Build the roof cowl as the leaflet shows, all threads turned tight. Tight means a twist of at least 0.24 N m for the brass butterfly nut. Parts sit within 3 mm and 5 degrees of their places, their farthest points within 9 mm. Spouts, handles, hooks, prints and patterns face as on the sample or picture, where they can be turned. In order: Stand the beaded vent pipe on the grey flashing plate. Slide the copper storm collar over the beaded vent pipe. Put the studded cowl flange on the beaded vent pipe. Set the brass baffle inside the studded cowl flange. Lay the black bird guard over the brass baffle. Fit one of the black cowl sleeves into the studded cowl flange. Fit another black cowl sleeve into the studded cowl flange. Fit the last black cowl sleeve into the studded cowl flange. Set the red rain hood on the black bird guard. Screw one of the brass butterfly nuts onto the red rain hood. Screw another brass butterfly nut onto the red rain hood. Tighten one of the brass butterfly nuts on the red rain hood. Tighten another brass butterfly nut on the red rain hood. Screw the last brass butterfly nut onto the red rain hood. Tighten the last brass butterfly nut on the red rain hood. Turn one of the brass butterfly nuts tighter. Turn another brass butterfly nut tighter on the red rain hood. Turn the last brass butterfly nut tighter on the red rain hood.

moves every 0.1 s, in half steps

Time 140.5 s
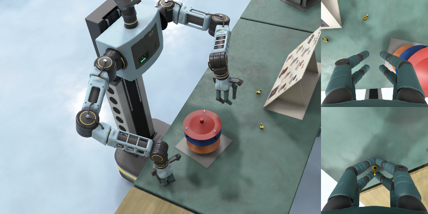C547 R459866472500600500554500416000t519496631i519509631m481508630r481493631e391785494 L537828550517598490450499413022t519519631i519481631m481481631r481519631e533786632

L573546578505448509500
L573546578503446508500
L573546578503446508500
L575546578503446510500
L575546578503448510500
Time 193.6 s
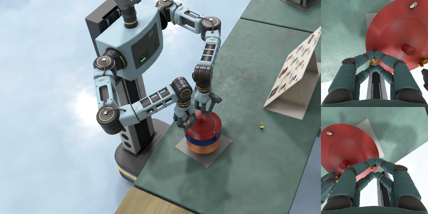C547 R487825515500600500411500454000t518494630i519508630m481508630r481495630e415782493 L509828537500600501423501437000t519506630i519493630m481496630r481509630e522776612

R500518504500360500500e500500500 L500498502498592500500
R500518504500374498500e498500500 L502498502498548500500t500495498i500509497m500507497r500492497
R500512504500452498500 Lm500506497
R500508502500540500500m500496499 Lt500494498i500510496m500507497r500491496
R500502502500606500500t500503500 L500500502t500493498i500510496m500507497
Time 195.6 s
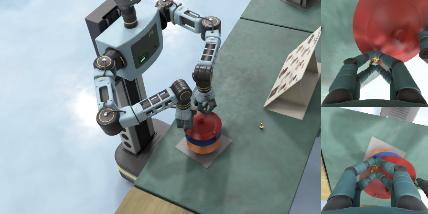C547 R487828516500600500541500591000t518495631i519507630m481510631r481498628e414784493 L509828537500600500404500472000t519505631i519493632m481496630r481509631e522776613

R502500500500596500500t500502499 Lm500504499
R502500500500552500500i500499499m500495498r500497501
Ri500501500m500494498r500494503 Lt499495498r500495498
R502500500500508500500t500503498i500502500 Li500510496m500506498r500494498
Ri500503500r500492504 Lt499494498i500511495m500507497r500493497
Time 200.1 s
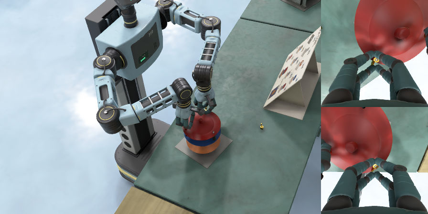C547 R487826516500600500448500415000t518495631i519508631m481506632r481494629e415782493 L509828537500600500404500472000t519505631i519493632m481496630r481508631e522776613

R500512498500638500500r500502500 Lt500494497i500511495m500507497r500493497
R500510498498644500500i500496498 Lt500493497m500508497r500492497
R500510500498644500500r500498502 Lt500495498i500508496m500505498r500495498
R500506502498644500500m500492497r500498501 Lt500495498i500509496m500506498r500494498
R500504504498644500500t500505498i500496498m500490496r500501500 Li500508496m500505498r500495498
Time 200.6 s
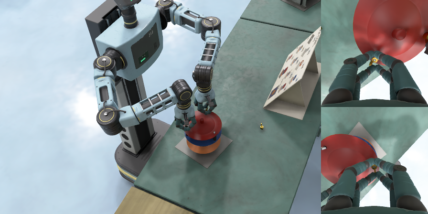C547 R487827515500600500400500500000t518494631i519506630m481510632r481497628e414784493 L509828537500600500404500472000t519505631i519493632m481496631r481508631e522777613

R504504504498646500500t500506498i500494498m500486495r500502500e504500500 Lt500496498m500504498
R508504505500646500500t500507498i500492497m500484494r500504499 Lt500495498i500509496m500505497
R508504503500646500500m500485494 Li500510496m500506497r500493497
R502500502500646500500t500507497r500504498 Li500509496m500505498r500494497
R498498502498644500500 Lt500496498i500508497m500503499r500495498
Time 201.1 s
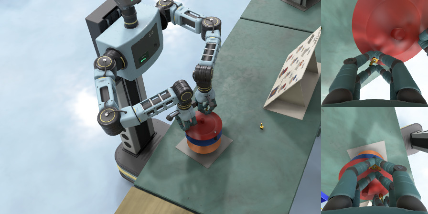C547 R487828515500600501451499587000t518495631i519507631m481507632r481496629e415784493 L510828537500600500404500472000t519505631i519493632m481497630r481509631e522777613

R498498502498642500500i500490496m500487494r500507498 Lt500495498i500509496m500504498r500494497
R500498502500642500500 Lt500494498i500510496m500505498r500493497
R500500504500642500500t500503499i500495499m500493497r500502500 Lt500495498i500509496m500505498r500494498
R500498504500642500500i500496498r500502499e502498500 Lt500496498i500508496m500504498r500495498
R498498504500616500500m500494497r500501499 Lt500495498
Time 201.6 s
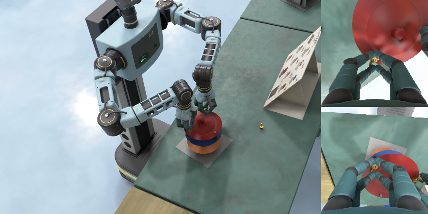C547 R487828516500600500551500586000t518495632i519506631m481508632r481496630e415785493 L510828537500600500404500472000t519505631i519493632m481496631r481509631e522776613

R498498500500572500500t500503498i500497498 Lt499496498i500508497
Lt499495498i500509496m500505498r500494498
Ri500499499m500492496 Li500510496m500506497r500493497
R500498500t500504498r500497500 Lt500494497i500511495m500507497r500492497
R500498500498504500500m500492496 Li500512494m500508496r500491496
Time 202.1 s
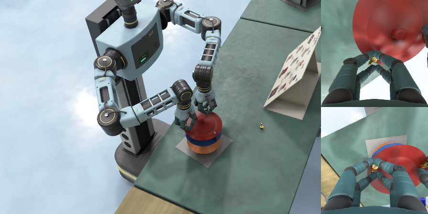C547 R487828516500600501575500566000t518492632i519504629m481509632r481498628e415785493 L510828537500600500404500472000t519504631i519493632m481496630r481508631e522776613

Ri500501500r500496501 Lt500493497i500513494m500509496r500490496
Rt500504498r500496501 Lt499496499i500508497m500504499r500496499
Rt500503498m500493497 Lt499497498i500507497r500496498
Ri500502500 Lt499497498m500503498
Rr500495501 Lr500496498
Lt500498499i500507497
Rm500494497
Rt500503499i500503501 Li500506497
hold
Rt500502499
Rr500494502 Lt500498499
Rr500494501 Li500506497
Lt500499498
Ri500504501m500495498 Li500505497
Rr500494502 Lt499499499
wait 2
Rt500502499
Lt500497499i500507497m500506497r500494497
Lt500499499i500505498m500504498r500496498
Li500504498m500503498r500497498
Ri500504501m500496498 Lm500503499
Rr500493502
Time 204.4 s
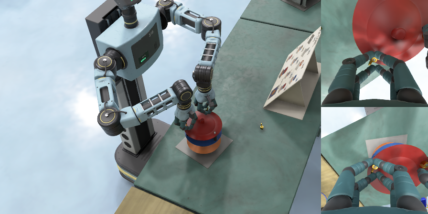C547 R487828516500600500575500566000t518492630i519504627m481509631r481498626e415785493 L510828537500600500404500472000t519506629i519493631m481495630r481509630e522776613

Lm500503499r500497499
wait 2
Rt500501500
Lt499500500
hold
Lr500496498
Lt500496498i500508496m500508496r500491496
Rt500502499
Lt500497499i500507497m500507497r500493497
Lt500501500i500502499m500502499r500497499
Lr500498499
hold
Lt500498499i500506497m500505497r500494497
Lt500497498i500508496m500508496r500492496
Lt500497499i500506497m500506497r500493497
Lt499500500i500502499m500502499r500498499
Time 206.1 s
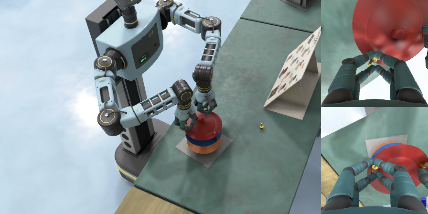C547 R487828516500600500575500566000t518491630i519504627m481509631r481498626e415785493 L510828537500600500404500472000t519506629i519493630m481495630r481508630e522776613

Rm500497499 Lt500506502i500496501m500498501r500501501
Lt500505502i500496502
Lr500500501
Li500499501m500500501r500498501
Lt500501501i500502500r500497500
Lt499500501i500503500m500501500r500496500
Lt499501500i500503498m500504498r500496498
Lt500497498i500508495m500509495r500491495
Lt500496498i500509495m500510495r500490495
Li500508497r500491496
Lt499500500i500502500m500504498r500497498
Lt500503502i500497502m500499501r500500501
Lt500500502i500500502m500500501r500499501
Lt500499501i500501501r500498500
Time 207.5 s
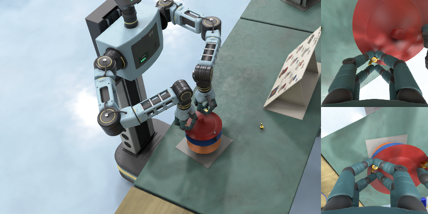C547 R487828516500600500575500566000t518491630i519504627m481510631r481498626e415785493 L510828537500600500404500472000t519508631i519493631m481493632r481508632e522776613

Lt500497500
Lt500498498i500505497m500506497r500494497
Lt500495497i500510495m500511495r500489495
Lt500495497i500510495m500511495r500489495
Lt500498500i500504499m500505498r500495498
Li500503499
hold
Lt499498499i500504498
hold
Lm500504498r500496498
hold
hold
hold
hold
Lt500496498i500507496m500507496r500493496
Li500508495m500509495r500491495
Lt500499499i500503498m500504498r500496498
hold
Lm500503498r500497498
Li500503499
hold
Lr500497499
Lt500497499i500506497m500506497r500493497
Lt500496498i500508496m500508496r500492496
Lt500497498i500506497m500506497r500494497
Lt500499500i500502499m500502499r500497499
Lr500498499
hold
hold
hold
Rm500496499
hold
Li500503499r500497499
Rm500496498 Lm500503499
hold
hold
hold
hold
hold
hold
hold
hold
Li500504499
hold
hold
Rm500497499
Lm500504499r500496499
hold
hold
hold
hold
hold
hold
hold
hold
hold
hold
hold
hold
hold
Lm500503498
hold
hold
hold
hold
Rt500502500
hold
hold
Rt500503499
hold
hold
hold
hold
Rt500502499
hold
hold
Rm500496498
hold
hold
Rm500496499
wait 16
Rt500501499
hold
hold
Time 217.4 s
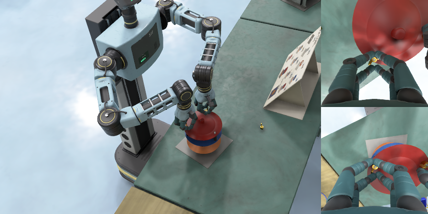C547 R487828516500600500575500566000t518491631i519504627m481510631r481498626e415785493 L510828537500600500404500472000t519507630i519494631m481493630r481506630e522776613

hold
hold
Rt500502500 Lr500497499
hold
hold
hold
hold
hold
hold
hold
Rt500502499
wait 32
Lm500504498r500496498
Rm500497498 Lm500504498
Lm500504499
hold
Lr500497499
hold
hold
hold
hold
hold
hold
hold
hold
Rm500496499
hold
hold
hold
hold
R500496500500498500500 L498498504500496500500
R500496500500492500500 L498498504500492500500
R500494500500484498500 L500498504500484500500
R500494500498480498500t500502499 L500496504500480500500
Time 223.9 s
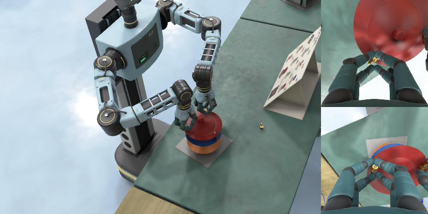C547 R487828515500600501571500570000t518492630i519506628m481509631r481496626e415785493 L509828537500600500406500466000t519507630i519494631m481494630r481507630e522776613

R500494502498478500500i500502501 L500496502500478500500
R500494502500480500500t500503499i500499500m500496498r500498501 L500494502500480500500m500503498
R500486502500486500500t500499500i500501500m500500499r500496501 L500486502500486500500t499501499i500500499m500500499r500500499
R500476502t500493501i500507502m500508501r500492502 L502474504t500505500i500494500m500493500r500506500
R498462498502500502500t500489501i500511502m500513502r500488502 L507460509500500500500t500512501i500486501m500485501r500515501
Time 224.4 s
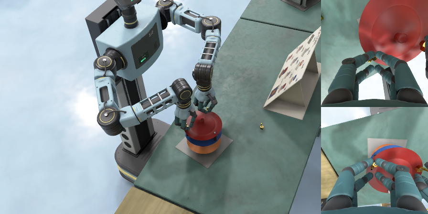C547 R487825515500600500563500578005t518489631i519510629m481510630r481488629e415784493 L510825537500600500410500456003t519511630i519492630m481490630r481510630e522775613

R497454492503504506500r500491502 L519454514500504500500t500511501
R494454479509506511500t500496500i500505501m500506500r500496501e510474499 L540466524500508500500r500509501
R493464467515510516500i500501501m500501500r500500501e508468499 L563486534500512500500t500502500i500496500m500497500r500503500
R490480457520514522500t500501500m500499500e510468499 L584514547500516500500
R489492449522516524500i500499500m500498500r500502500e514472501 L597536554500520500500
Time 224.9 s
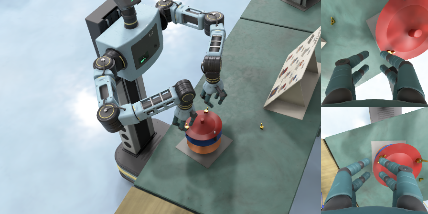C547 R486818509490599510568499573018t518483631i519517631m481518631r481482630e416779493 L521822543500600500407500463023t519520631i519480631m481479631r481521631e526774618

R489500447522516524500t500502500r500502500e516480502 L605552559500520500500m500501500r500499500
R489502451522516522500i500499500e520482502 L609556559500522500500
R490504461516514518500i500499500m500499500 L609558559500522500500
R491502471513510513500i500499500m500499500r500501501 L609558559500522498500i500501500m500501500r500499500
Ri500499500m500499500 L608558561500522498500
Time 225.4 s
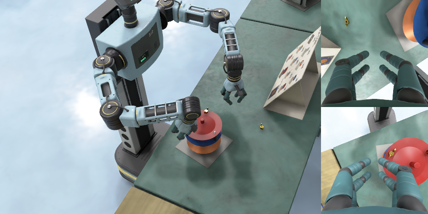C547 R484818499478594526575500566015t518485631i519516631m481516631r481484631e419775494 L545834555500600500402500479023t519520631i519481631m481480631r481520631e533778630

R497500494 L609556559500522498500
Rt500501500i500499500m500499500r500501500 L603554557500520500500
Rr500501500e504490500 L595550552500518500500e505514511
L574540544500514498500e501526510
L555526532498512498500e502520502
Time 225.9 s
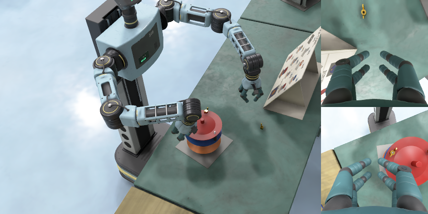C547 R483819499477594526575500566013t518486631i519515631m481515631r481485631e420774494 L565845565499600500400499492022t519520631i519481631m481481631r481519631e535783636

L530516519
hold
hold
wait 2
R500498504
hold
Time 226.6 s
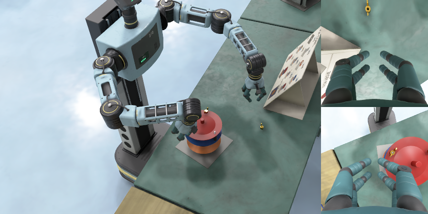C547 R483819499477594526575500566013t518486631i519515631m481515631r481485631e420774494 L568847567500600500400500495022t519520631i519481631m481481631r481519631e535784637

L498496504
hold
hold
hold
B501499500
B507494500
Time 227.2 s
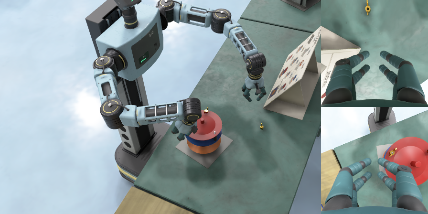C547 R484818499477594526575500566013t518486631i519515631m481515631r481485631e420774494 L568846567500600500400500495022t519520631i519481631m481481631r481519631e536784637

B517484500
B528474500
B536467500
B538465500
B534468500
